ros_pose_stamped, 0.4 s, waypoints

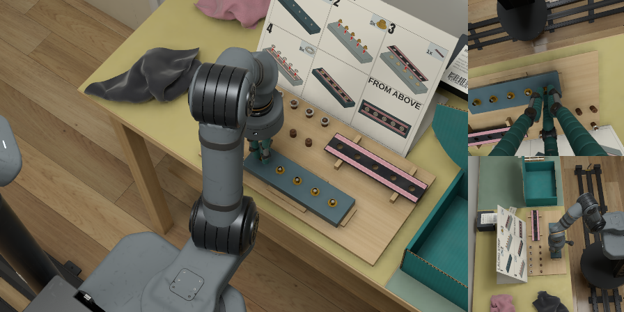R 451 113 911, 1 0 -100, -50 86 -1, 11. Camera -179 -441 2362, 35 36 -86, 60 -79 -8
pose: {position: {x: 0.4506, y: 0.1125, z: 0.9107}, orientation: {x: -0.260, y: 0.966, z: -0.002, w: 0.003}}
gripper: {position: 0.0107}

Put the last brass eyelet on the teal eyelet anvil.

pose: {position: {x: 0.4504, y: 0.1124, z: 0.8999}, orientation: {x: -0.261, y: 0.965, z: -0.002, w: 0.002}}
gripper: {position: 0.0259}
